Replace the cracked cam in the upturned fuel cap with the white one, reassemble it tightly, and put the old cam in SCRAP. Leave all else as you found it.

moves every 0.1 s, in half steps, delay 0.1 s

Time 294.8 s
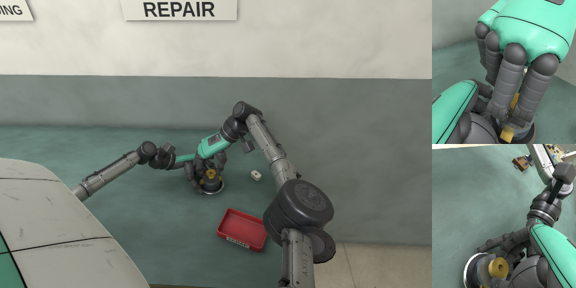C541 R491655395500600500401499486025t515526624i523567625m506565625r491540560l479539554e530602321 L491666396557570457439500420047t514495624i515409625m506455563r490457556l478458551e404619328

Rt501499500i500503500m500503500
Rt501499500i500504500m500503500
Rt500497500m500504500
Rm500502500
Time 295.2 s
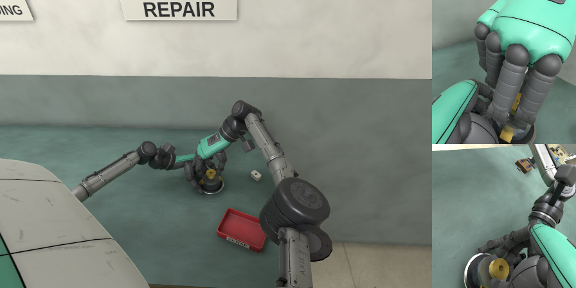C541 R491655394500600500401500484030t515524624i524571625m506568625r490540561l479539556e530601321 L491666396557570457439500420047t514495624i514409625m506455563r490457556l478458551e404619328

Rm500503500r500500502l500500502
hold
R500502500
R500502502500520500500r500500502l500500502
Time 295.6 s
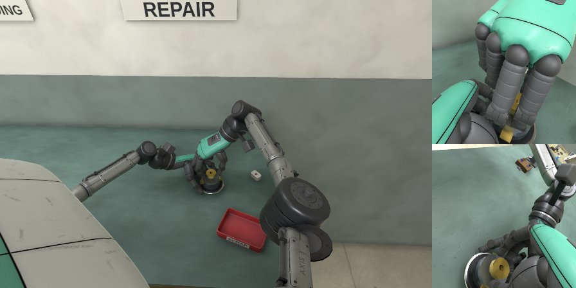C541 R491655394501600500401501484035t515522624i524572625m506572625r491540563l479539557e530601321 L491666397557570457439500420047t514494624i514409625m506455563r490457556l478458551e404619328

R500500502500550500500e575514472
R502498500500574500500r500500502l500500502
R502498498502586502500
R500498498502590502500
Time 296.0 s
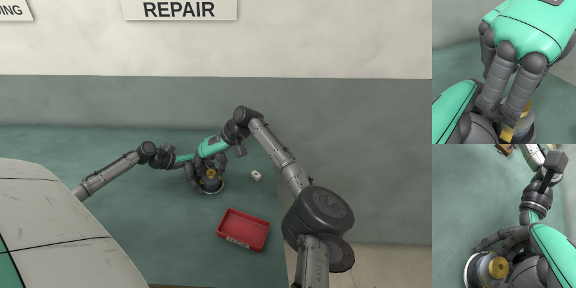C541 R491655395502600499401502515035t515522624i524572625m506572625r491540565l478539559e541604316 L491666397557570457439500420047t514494624i514409625m506455563r490457556l478458551e404618328

R500498498502592502500
R498498498500592502500e545480473
R498498498500590502500 Lt502473497
R498498498500590502500
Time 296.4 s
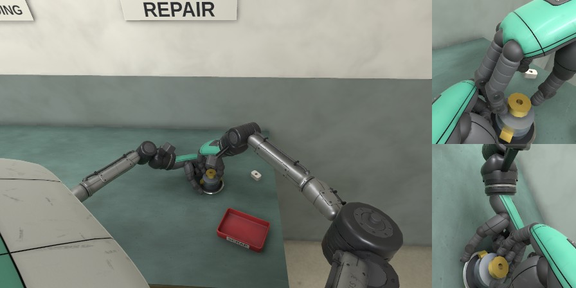C541 R492655394501600499431501572035t515522624i524572625m506572625r491540565l478539560e555603308 L491666397557570457439500420047t514494624i514409625m506455563r490457556l478458551e405618328

R498500500500590502500
R498498502502582500500t500504500i500497500m500496500
R498500500502548500500t500505500i500495500m500495500
hold
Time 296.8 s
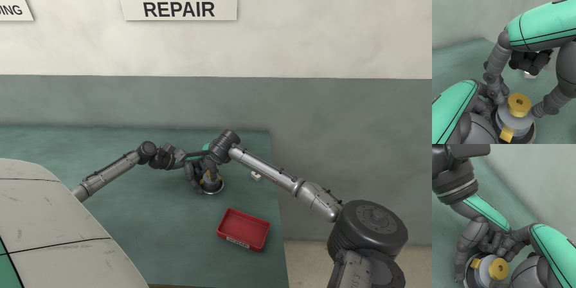C541 R491655394500600500485500599034t515522624i524571625m506571625r491540565l478539560e554602309 L491666396557570457439500420047t514494624i514409625m506455563r490457556l478458551e405618328

R502500500498498500500t500499500i500495500m500495500
R502498500498482498500i500495500m500495500
R500498502500450498500i500498500m500495500e514488492
R500498500500422500500t500504499m500499499
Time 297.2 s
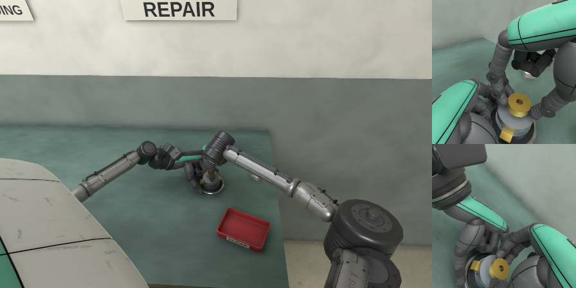C541 R491655394501600499487501599027t515524624i524566626m506565626r491540565l478539560e554602309 L491666396557570457439500420047t514494624i514409625m506455563r490457556l478458551e405618328

R502498500500410500500t500510498i499497499m500498498r500500499l501500498e508490496
R500498500500410500500t501515497i499493498m500496498r500500497
R500498500500410500500i499492498m500494498l501500497
R498498500500406500500t501513497i499491498m500493498r500500497
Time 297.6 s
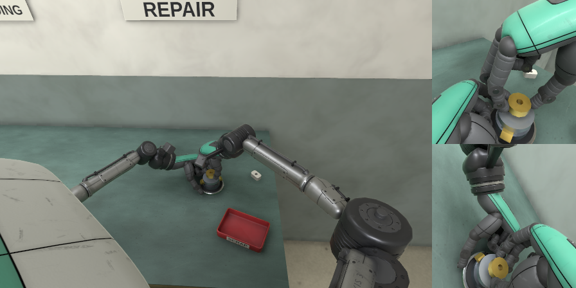C541 R492655394501600499434501575024t515526624i524567626m506564625r491540564l479539558e555600308 L491666396557571457439500420047t515495624i514409625m506455563r490457556l478458551e404618328

R498500500500404500500r500500497l501500497
R498500498500408500500
R500500498498414500500i499491497r499500497l500500498
R500500498498428500500t500508498i499494498m500496498r500500499
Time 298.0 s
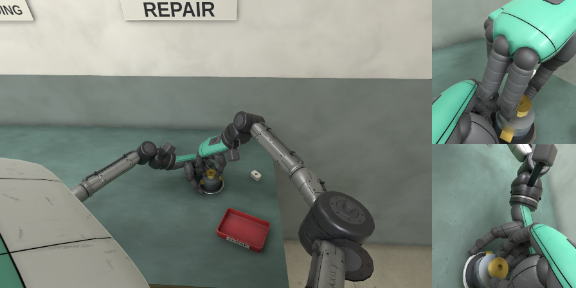C541 R491655395501600500402501519023t516527624i524566626m506563625r491540561l480539555e543603315 L491667397557570457439500420047t515495624i514409625m506455563r490457556l478458551e404619328

R500500498500456500500t500502500i500499500m500499500r500500501l500500501
Rt501500500i500501500m500501500
Rt501499500i500502500m500502500
R504500498500510498500i500503500m500503500
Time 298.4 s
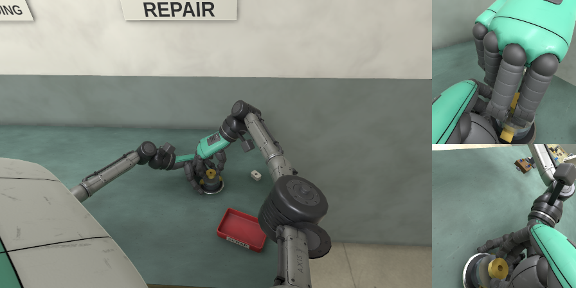C541 R491655395500600500401500484025t515525624i524567626m505564625r491540561l479539555e529600321 L491667396557570457439500420047t515495624i515409625m506455563r490457556l478458551e404619328

R502500500500536498500t500498500i500503500m500503500e565510478
R504500500500564500500t500496500i500505500m500507500r500500501l500500501
R504498500502582500500t500496500r500500502l500500502
R502498500502590500500t500498500i500502500m501504500l500500503
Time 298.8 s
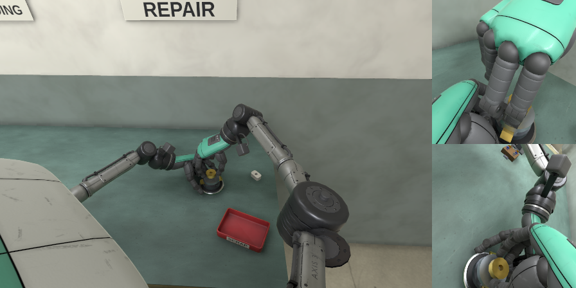C541 R491655395501600499401501515034t515522624i524571626m505570625r491540562l479539556e544603315 L491667397557570457439500420047t515495624i514409625m506455563r490457556l478458551e404619328

R500498500502590502500r500500502l500500502e571486460
R498498498502588502500r500500502l500500502
R498498498502588502500e535484479
R498500498500588502500r499500502e516502486
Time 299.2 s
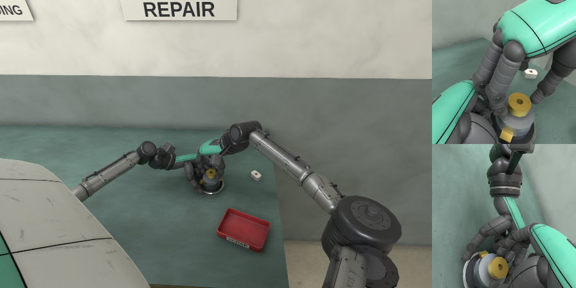C541 R492655394502600499424502565037t515521624i524573626m506572625r491540564l479539558e554600309 L491666397557570457439500420047t515494624i514409625m506455563r490457556l478458551e404619328

R500500498500590502500
R500498500500592500500i500499500
R500498502502570500500t500505500i500494500m500495500
R500498502r500501500
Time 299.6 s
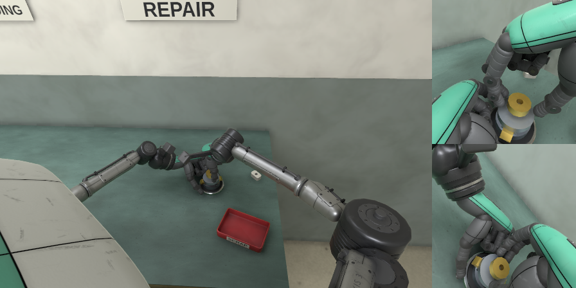C541 R491655394501600499485501599036t515521624i524572626m506572625r490540566l479539559e554601309 L491666397557570457439500420047t515494624i514409625m506455563r490457556l478458551e404619328

R500500500500506500500t500505500i500494500m500495500
R500500500500494500500t500499500i500494500m500495500
R500500500500472500500i500494500m500495500
R502498500498440498500i500499500m500495500
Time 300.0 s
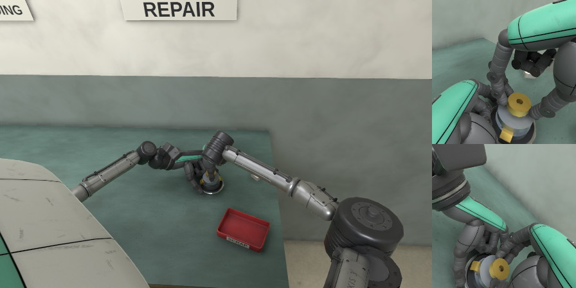C541 R491655394500600500491500600027t515524625i524566626m506566625r490540566l479539559e554601309 L491666397557570457439500420047t515494624i514409625m506455563r490457556l478458551e404619328

R502498500498418498500t500507499i499497499m500500499
R500498500500412500500t500511498i499494498m500498498r500500498l500500498
R500500498500434502500t500509498i499495498m500499498
R500498500500466502500t500503499i500500499m500503500r500500499l501500500
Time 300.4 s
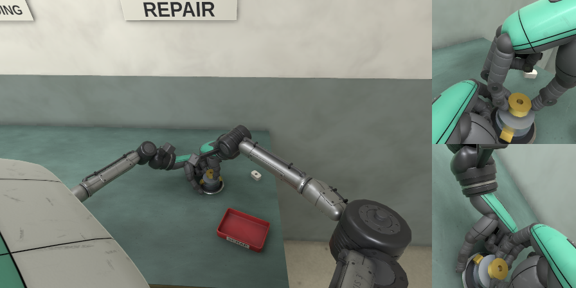C541 R491655394501600500438501579025t515525624i524566626m506564625r490540565l478539558e555602308 L491666396557570457439500420047t515495624i514409625m506455563r490457556l478458551e404619328

Rt500497500i500505499m500507500r500500502
Rt500496501i500506500m500507501l500500502
R500500498500522500500t500495501i499506500m500506501l500500501
R500500498500558500500t500497500i500503500e506504492 Lt500473497
